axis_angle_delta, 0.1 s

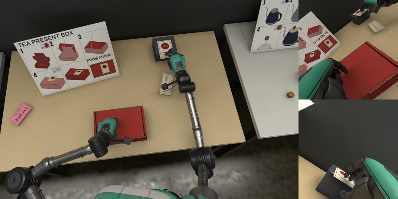R 846 -238 878, 71 16 -69, 69 5 72, 30, tips 15 25 124, 24 69 125, 6 70 125, -10 40 66, -22 39 59. L 476 59 903, -1 -10 -100, -100 8 0, 49, tips 14 -2 125, 15 -91 126, 6 -43 74, -10 -40 66, -22 -39 59. Base. Camera 190 -62 1898, 39 -4 -92, -12 -99 0

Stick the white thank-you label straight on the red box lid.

right position: 1.4 0.1 -0.1; rotation: -0.71 0.65 0.27 0.1; gripper: 3.0; thumb: 0.0 0.0 0.0; index: 0.0 -0.1 0.0; middle: 0.0 -0.1 0.0; little: 0.0 0.0 0.0
left position: 0.9 0.5 0.3; rotation: -0.99 -0.03 0.14 3.7; gripper: 4.5; thumb: 0.0 -0.3 0.0; index: 0.0 0.3 0.0; middle: 0.0 0.0 0.0; ring: 0.0 0.0 0.0; little: 0.0 0.0 0.0
